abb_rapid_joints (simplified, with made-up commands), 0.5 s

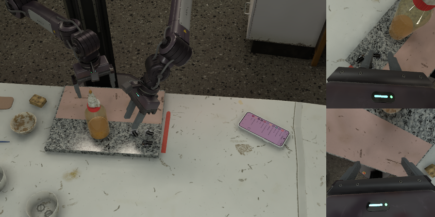R joints -9 4 -24 108 4 -98 20, 376 -98 72, 0 0 -100, 0 -100 0, 110. L joints 49 10 -55 53 -63 -21 24, 563 -35 82, 7 -48 -87, -99 -14 0, 38. Torso joints 811. Camera 1297 -226 1074, -58 24 -78, 39 92 -1
T_ROB_R: MoveAbsJ [-8.6,4.4,-23.7,107.5,3.7,-97.8,20.3], v10, fine, tool0;
T_ROB_R: g_MoveTo 110.0;
T_ROB_L: MoveAbsJ [48.9,10.1,-54.6,53.0,-63.2,-20.9,23.8], v10, fine, tool0;
T_ROB_L: g_MoveTo 38.5;
Set_torso [810.8];

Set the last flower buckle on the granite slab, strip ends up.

T_ROB_R: MoveAbsJ [-8.7,4.5,-23.8,107.8,3.7,-97.9,20.4], v10, fine, tool0;
T_ROB_L: MoveAbsJ [55.6,18.8,-66.8,67.9,-63.7,-13.1,40.0], v150, fine, tool0;
T_ROB_L: g_MoveTo 42.5;
Set_torso [809.8];
